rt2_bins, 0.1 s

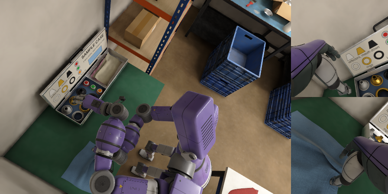R 436 176 24, 0 1 -100, 100 -1 0, 39, tips 15 10 125, 15 84 126, 7 44 74, -10 40 66. L 615 20 293, 43 4 -90, -90 -9 -44, 84, tips 15 3 124, 21 -96 126, 4 -96 125, -13 -96 121. Base. Camera 395 263 1175, -4 -45 -89, -87 -42 25

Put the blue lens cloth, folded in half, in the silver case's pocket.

0 129 128 129 128 128 128 168 128 126 128 128 130 128 128 128 128 128 128 128 128 128 128 128 128 128 35 128 128 128 128 128 128 128 128 128 128 128 128 128 128 128
